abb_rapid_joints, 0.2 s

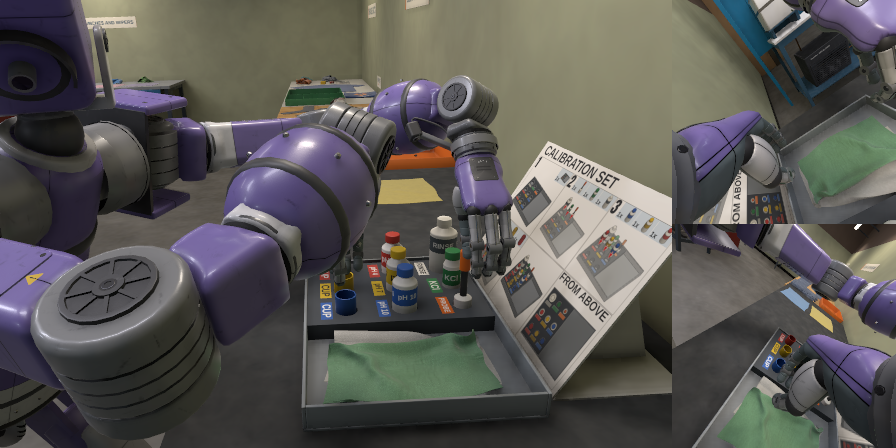R joints 116 13 -74 95 106 -73 -31, 403 130 178, 0 0 -100, -37 93 0, 17, tips 15 31 124, 21 63 125, 4 62 125, -13 62 122. L joints 113 52 -68 81 107 -78 -41, 571 224 177, 0 1 -100, -37 93 1, 37, tips 15 -34 124, 21 -88 127, 4 -85 127, -12 -89 124. Torso joints 390. Base. Camera 596 -456 480, -30 89 -36, 95 30 -3
T_ROB_R: MoveAbsJ [115.6,12.6,-74.5,94.7,105.9,-72.6,-30.8], vmax, fine, tool0;
T_ROB_R: g_MoveTo 16.6;
T_ROB_R: Set_thumb [15.4,30.9,123.9];
T_ROB_R: Set_index [20.9,62.6,125.1];
T_ROB_R: Set_middle [3.8,62.3,125.1];
T_ROB_R: Set_ring [-12.7,62.1,122.0];
T_ROB_L: MoveAbsJ [112.6,52.4,-67.8,80.7,107.0,-78.0,-41.1], vmax, fine, tool0;
T_ROB_L: g_MoveTo 37.4;
T_ROB_L: Set_thumb [15.2,-33.9,124.4];
T_ROB_L: Set_index [20.7,-88.1,127.0];
T_ROB_L: Set_middle [4.5,-84.6,127.5];
T_ROB_L: Set_ring [-12.1,-88.6,123.8];
Set_torso [390.0];
Set_base [0.0,0.0,0.0];

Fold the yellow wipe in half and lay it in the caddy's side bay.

T_ROB_R: g_MoveTo 16.3;
T_ROB_R: Set_thumb [15.3,30.5,124.0];
T_ROB_R: Set_index [20.6,63.0,125.2];
T_ROB_R: Set_middle [3.6,62.9,125.1];
T_ROB_R: Set_ring [-12.7,62.2,121.9];
T_ROB_L: g_MoveTo 48.6;
T_ROB_L: Set_thumb [15.0,-34.1,124.4];
T_ROB_L: Set_index [20.7,-100.1,125.0];
T_ROB_L: Set_middle [4.5,-97.6,125.5];
T_ROB_L: Set_ring [-12.1,-100.6,121.7];
Set_base [0.0,0.1,0.0];
